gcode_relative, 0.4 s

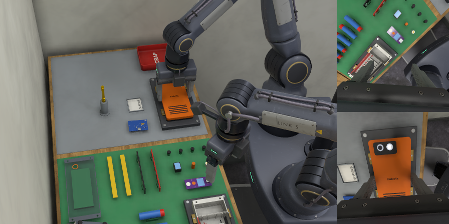R 400 -168 37, 0 0 -100, -99 -16 0, 81. L 310 180 155, 0 0 -100, -68 -73 0, 88. Base. Camera 512 827 1069, -7 -67 -74, -100 5 4

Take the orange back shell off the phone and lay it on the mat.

T1 G91 G1 X4.8 Y-3.3 Z24.6 A0.0 B0.0 C0.0 S71.0
T2 G91 G1 X-0.6 Y0.0 Z0.2
